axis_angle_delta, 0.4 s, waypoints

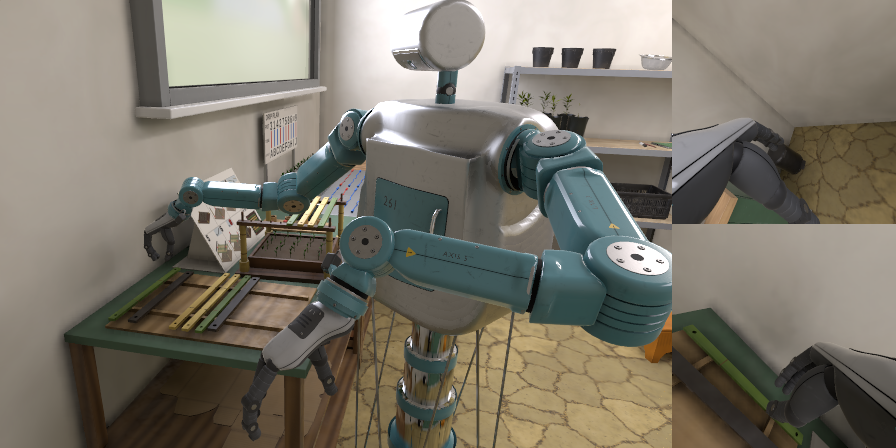R 418 -675 925, -1 -1 -100, 71 -70 0, 21, tips 15 29 124, 21 65 125, 4 65 126. L 515 211 1052, 0 0 -100, -100 0 0, 96, tips 15 12 123, 21 -106 124, 4 -106 125. Base. Camera 770 628 1456, -57 -76 -32, -80 60 3

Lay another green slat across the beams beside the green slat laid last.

right position: 4.5 0.0 -6.8; rotation: 0.04 -0.16 -0.99 3.3; gripper: 2.1; thumb: 0.0 0.0 0.0; index: 0.0 0.0 0.0; middle: 0.0 0.1 0.0
left position: 0.0 0.0 0.0; rotation: -0.93 0.32 -0.15 0.1
base: 0.0 0.0 0.0
